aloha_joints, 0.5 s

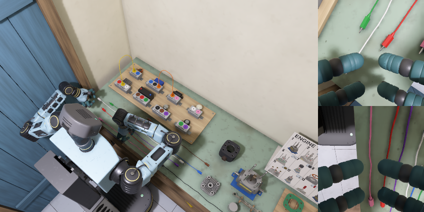R joints 75 9 -90 115 77 -98 104, 285 36 92, 0 -7 -100, 100 2 0, 13, tips 19 -15 109, 19 14 109, -19 15 109, -19 -15 109. L joints -48 39 52 136 77 -79 31, 329 382 105, 44 -28 -85, -82 -51 -26, 13, tips 19 15 109, 19 -15 109, -19 -14 109, -19 15 109. Torso joints 699. Base. Camera -44 -521 1408, 39 35 -85, 63 -78 -3
[-0.833, 0.673, 0.901, 2.378, 1.341, -1.383, 0.538, 0.12, 0.019, 0.015, 0.109, 0.019, -0.015, 0.109, -0.019, -0.014, 0.109, -0.019, 0.015, 0.109, 1.316, 0.154, -1.569, 2.000, 1.342, -1.707, 1.817, 0.11, 0.019, -0.015, 0.109, 0.019, 0.014, 0.109, -0.019, 0.015, 0.109, -0.019, -0.015, 0.109, 0.699, 0.000, 0.000, 0.000]

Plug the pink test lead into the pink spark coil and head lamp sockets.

[-0.834, 0.675, 0.898, 2.400, 1.330, -1.385, 0.560, 0.12, 0.019, 0.015, 0.109, 0.019, -0.015, 0.109, -0.019, -0.014, 0.109, -0.019, 0.015, 0.109, 1.315, 0.178, -1.567, 2.023, 1.340, -1.703, 1.815, 0.11, 0.019, -0.014, 0.109, 0.019, 0.014, 0.109, -0.019, 0.015, 0.110, -0.019, -0.015, 0.109, 0.699, 0.000, -0.036, -0.001]
